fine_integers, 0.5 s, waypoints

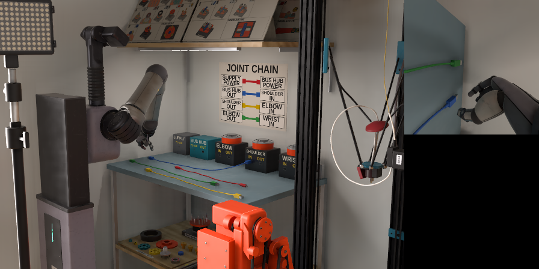R 438 190 923, 62 16 -77, -27 96 -2, 18, tips 13 18 105, 13 61 105, 6 36 62, -8 34 55. Base. Camera -1001 -1725 1401, 67 72 -17, 73 -68 0
43798,19006,92254,-3467,24264,939,1801,1272,1800,10477,1274,6090,10494,554,3633,6203,-838,3366,5513,0,0,0

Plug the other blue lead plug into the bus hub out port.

46794,20063,88002,-3045,24276,1087,1750,1281,1801,10482,1274,6095,10493,554,3638,6218,-842,3436,5474,12,2,4
